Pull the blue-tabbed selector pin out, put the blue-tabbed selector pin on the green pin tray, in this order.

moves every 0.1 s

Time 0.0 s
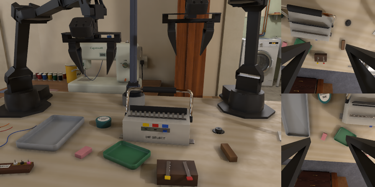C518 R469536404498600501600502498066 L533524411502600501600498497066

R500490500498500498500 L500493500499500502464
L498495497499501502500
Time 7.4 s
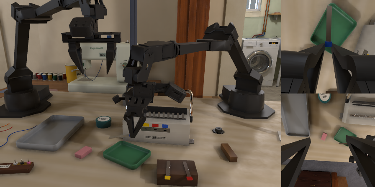C518 R468536404498600501600502498066 L495573381491600498504503600011

L496508505499502505500
L496518505499502504500
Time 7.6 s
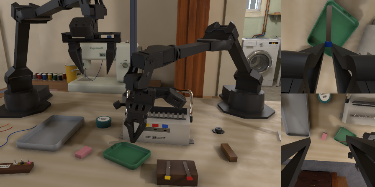C518 R468536404498600501600502498066 L495578382490599498505502600011

L497526504500502503500
L497523502500501502500
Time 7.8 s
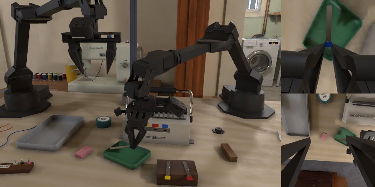C518 R468536404498600501600502498066 L495582382489599499505502600011

L497518502
L497510501
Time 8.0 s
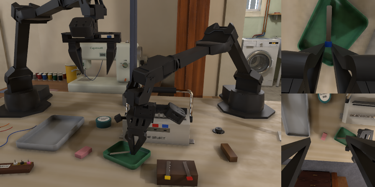C518 R468536404498600501600502498066 L495586383489599499505501600011

hold
hold
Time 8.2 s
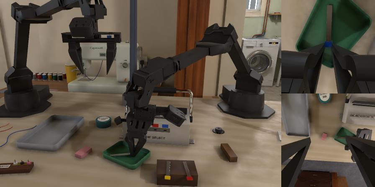C518 R468536404498600501600502498066 L495587382489599499505501600011

hold
L497494501499501501515
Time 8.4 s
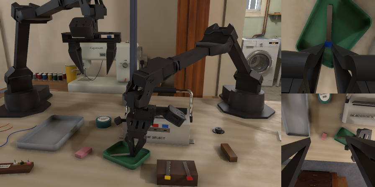C518 R468536404498600501600502498066 L495587382489599499505501600011

hold
hold
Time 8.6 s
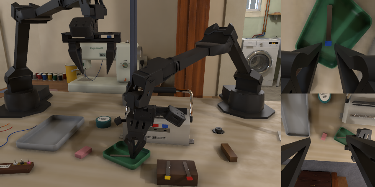C518 R468536404498600501600502498066 L495588382489599499505501600026

hold
L497491501
L495477500498500503500
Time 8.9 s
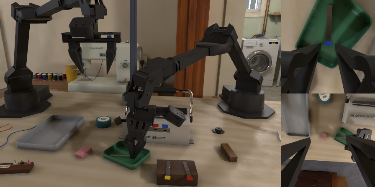C518 R468536404498600501600502498066 L495588382489599499505501600026

L493460498497500505500
L494446497496499505500
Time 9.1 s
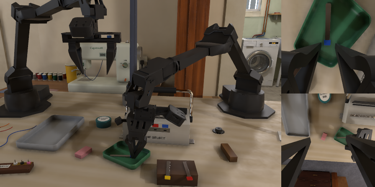C518 R468536404498600501600502498066 L495587383490600500505500600026

L495432495
L500423494495500506500
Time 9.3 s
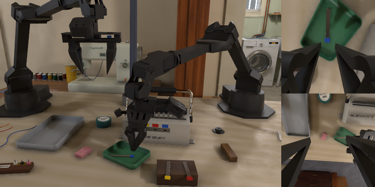C518 R468536404498600501600502498066 L495580383489599499505501600026

L506421494
L511421494496501505500
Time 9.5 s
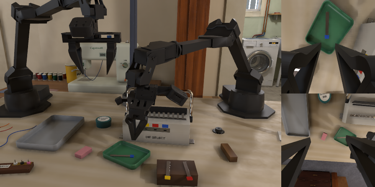C518 R468536404498600501600502498066 L496572383489599499506501600026

L515424492
L515432492
